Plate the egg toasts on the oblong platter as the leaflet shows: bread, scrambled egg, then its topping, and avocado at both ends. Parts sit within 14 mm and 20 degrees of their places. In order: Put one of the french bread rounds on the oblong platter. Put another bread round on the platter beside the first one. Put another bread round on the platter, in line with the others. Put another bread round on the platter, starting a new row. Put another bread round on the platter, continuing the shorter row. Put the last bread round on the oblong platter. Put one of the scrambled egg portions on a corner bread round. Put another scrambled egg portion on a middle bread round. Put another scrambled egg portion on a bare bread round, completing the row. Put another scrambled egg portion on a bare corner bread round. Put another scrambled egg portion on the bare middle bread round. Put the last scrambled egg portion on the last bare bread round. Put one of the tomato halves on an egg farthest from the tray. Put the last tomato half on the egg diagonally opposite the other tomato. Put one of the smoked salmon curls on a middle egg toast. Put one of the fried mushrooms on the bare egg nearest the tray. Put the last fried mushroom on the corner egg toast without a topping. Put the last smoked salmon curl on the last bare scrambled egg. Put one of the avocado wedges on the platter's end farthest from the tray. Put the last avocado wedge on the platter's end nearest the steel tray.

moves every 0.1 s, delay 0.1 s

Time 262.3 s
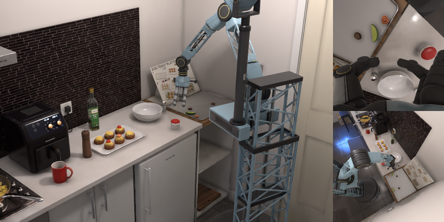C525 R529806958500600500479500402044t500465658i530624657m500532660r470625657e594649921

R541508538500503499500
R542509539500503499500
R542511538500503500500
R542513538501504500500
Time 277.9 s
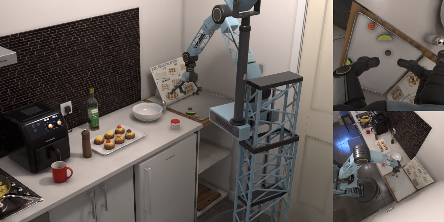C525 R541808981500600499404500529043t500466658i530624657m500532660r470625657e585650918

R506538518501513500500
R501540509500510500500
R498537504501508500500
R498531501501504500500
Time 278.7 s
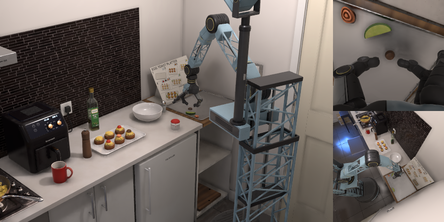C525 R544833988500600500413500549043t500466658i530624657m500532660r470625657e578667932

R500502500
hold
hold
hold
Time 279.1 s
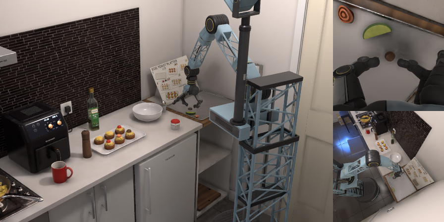C525 R544834988500600500413500549043t500466658i530624657m500532660r470625657e577669933

R499501500
R498503499
R498505499
R499505500
R500505500
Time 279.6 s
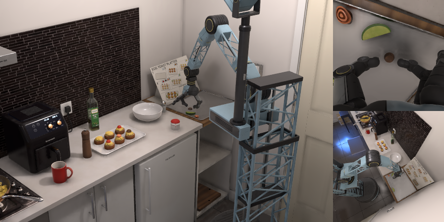C525 R543835988500600500413500549043t500466658i530624657m500532660r470625657e577669933

R500505500
R500505500
R500505500
R500504500
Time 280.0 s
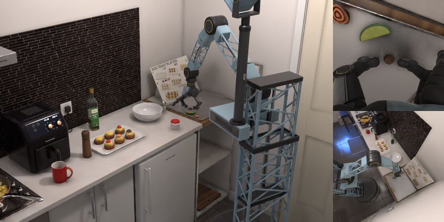C525 R543837988500600500413500549043t500466658i530624657m500532660r470625657e576671934

R500503500
hold
hold
hold
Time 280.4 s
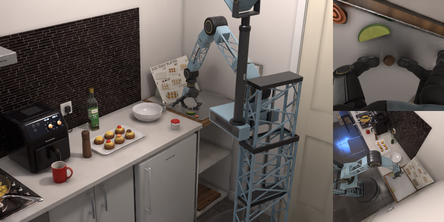C525 R543839988500600500413500549043t500466658i530624657m500532660r470625657e576672934

Rt500505500m500497500
Rt500507500m500495500
hold
Rm500495500
Rt500503500m500496500
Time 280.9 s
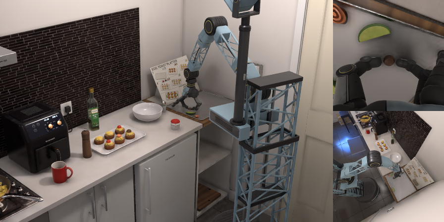C525 R543839988500600500413500549032t500472658i530624657m500528660r470625657e576672934

Rm500496500
Rt500502500m500496500
Rt500503500m500496500
Rt500503500m500496501
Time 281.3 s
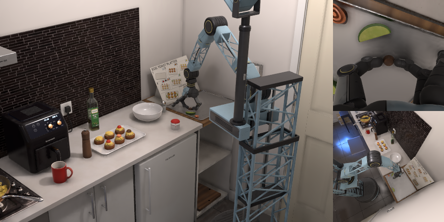C525 R543839988500600500413500549027t500474658i530624657m500524660r470625657e576672934

Rt500504500m500496501
Rt500499499m500499499
Rt500501499i500495504m500497498r500495504
Ri500493506r500493506
Rt500503499i500493506m500496499r500493506
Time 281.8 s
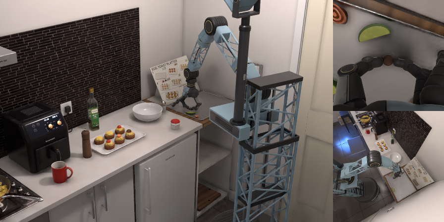C525 R543839988500600500413500549024t500474658i530624657m500522660r470624657e576672934

Ri500493505r500493505
Ri500492506r500492506
Ri500492505r500492505
R500496500e498497497
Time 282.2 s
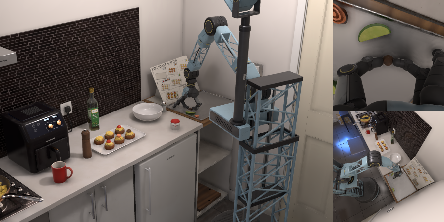C525 R543839988500600500413500549024t500474658i530615664m500521660r470615665e576672934

R501489500i500495504r500495503e499492493
R500478499
R500466497
R500457493
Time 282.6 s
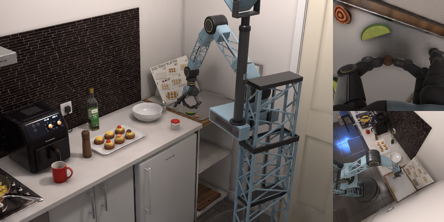C525 R543834988500600500413500549024t500475658i530610669m500522660r470609668e576669932

R500451487
R496451478
R491455468
R482464461
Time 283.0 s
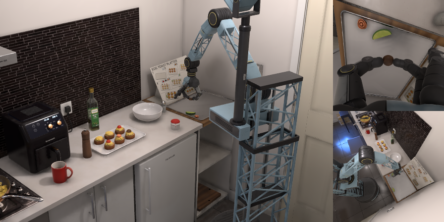C525 R543815983500600501413499549024t500475658i530609669m500522660r470608669e580655921

R473475458
R465485458
R460491459
R456493461
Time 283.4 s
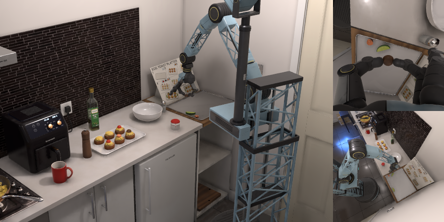C525 R532803966500600501413500549024t500475658i530609669m500522660r470608669e578645907

R454496463
R454498464
R454500464
R454502464
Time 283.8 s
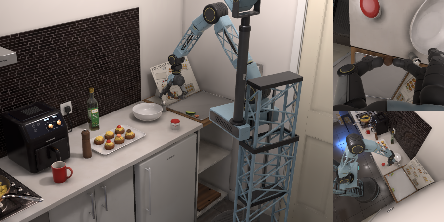C525 R514801950501600500413500549024t500475658i530609669m500522660r470608669e569645898

R454503464499500501500
R454504464
R455505463
R455505463
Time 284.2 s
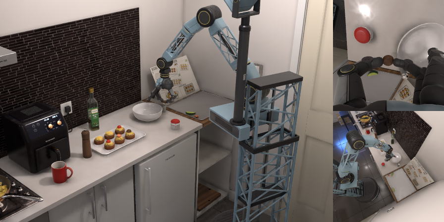C525 R495803935500600500413500549024t500475658i530609669m500522660r470608669e559648892

R455506463
R456507463
R456507462
R456506462
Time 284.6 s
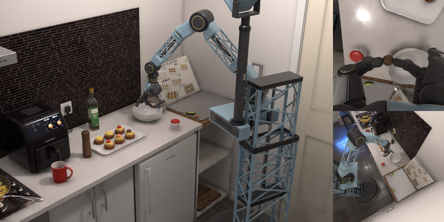C525 R476805920500600500413501549024t500475658i530609669m500522660r470608669e548653884

R456505462
R457505462
R457505461
R456504462
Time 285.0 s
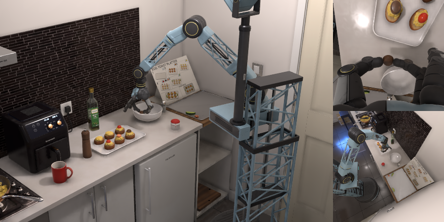C525 R458808904501600500413501549024t500475658i530609669m500521660r470608669e538660877

R456504462e476520476
R456504462
R455504462500499501500
R455505465
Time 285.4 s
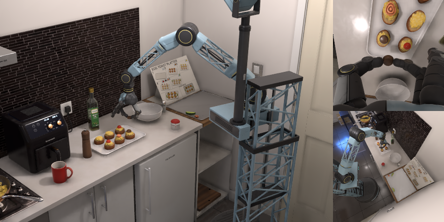C525 R439809888501600500413501549024t500475658i530609669m500522660r470608669e527669867

R454506467
R453508468
R451511470
R453513474
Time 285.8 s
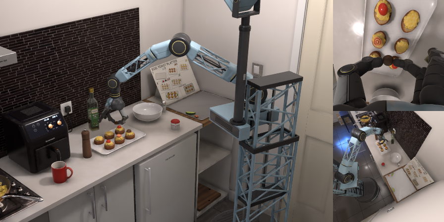C525 R420812874501600500412501548024t500475658i530609669m500522660r470608669e517683860

R456516478
R463517483
R471518487
R480517492
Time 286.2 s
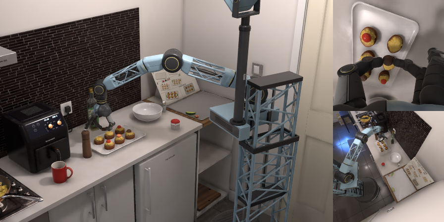C525 R401818864501600500412501548024t500475658i530609669m500522660r470608669e507705855

R488516496
R495512498
hold
R500500500t500502499i500501499m500495497r500500501
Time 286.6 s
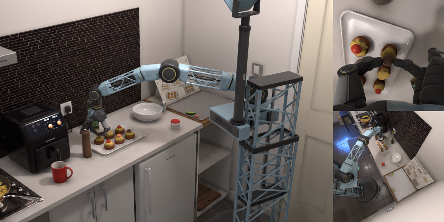C525 R395825862501600500412501548024t500475658i530609669m500522660r470608669e504717854

hold
hold
R500500500i500499500m500496498
R500502501
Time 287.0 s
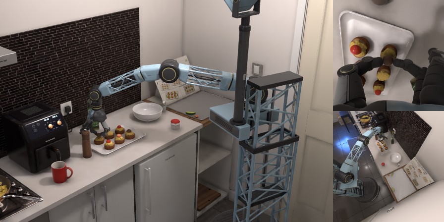C525 R395825862500600500412500548024t500474658i530609669m500521660r470609669e504717854

R500503501
R500504501
R500503500
R501503500
